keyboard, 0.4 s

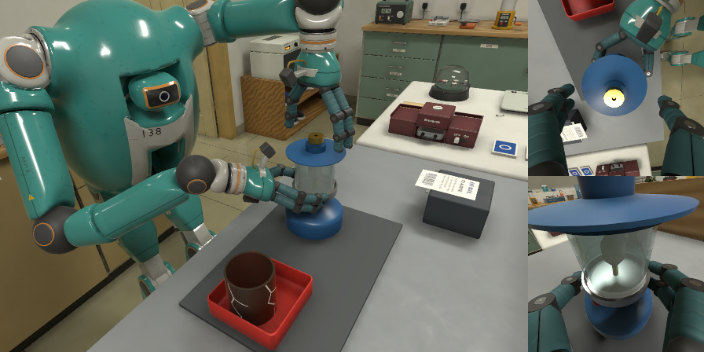R 74 398 592, 91 33 24, 25 2 -97, 83, tips 0 -52 146, 12 51 146, -12 45 146. L 81 274 597, 0 100 -1, -64 0 77, 119, tips 0 70 146, 12 -66 148, -12 -68 147. Base. Camera 500, -3 53 85, 100 5 0

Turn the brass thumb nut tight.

R> a1 s1 z11 thumb 0 -11 0 index 0 11 0 middle 0 11 0 L> d9 r38 w16 z7 index 0 -5 -1
